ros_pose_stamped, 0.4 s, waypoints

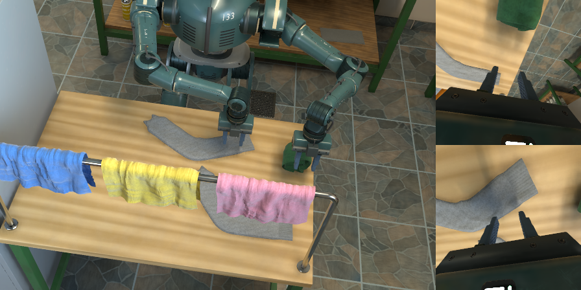R 409 134 867, 0 0 -100, -2 100 0, 44. L 522 365 937, 19 0 -98, -2 100 0, 43. Base. Camera 1476 117 2210, -61 -2 -79, -12 99 7
right_pose: {position: {x: 0.4087, y: 0.1337, z: 0.8668}, orientation: {x: -0.012, y: 1.000, z: 0.001, w: 0.001}}
right_gripper: {position: 0.0438}
left_pose: {position: {x: 0.5217, y: 0.3652, z: 0.9367}, orientation: {x: -0.012, y: 0.995, z: -0.001, w: 0.095}}
left_gripper: {position: 0.0433}
base: {forward: 0.0000, left: 0.0000, turn_left: 0.000}

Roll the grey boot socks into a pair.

right_pose: {position: {x: 0.4669, y: 0.0949, z: 0.8716}, orientation: {x: 0.225, y: 0.974, z: 0.002, w: 0.000}}
left_pose: {position: {x: 0.6084, y: 0.3401, z: 0.9171}, orientation: {x: -0.008, y: 0.992, z: 0.000, w: 0.130}}
base: {forward: 0.0000, left: 0.0001, turn_left: 0.000}
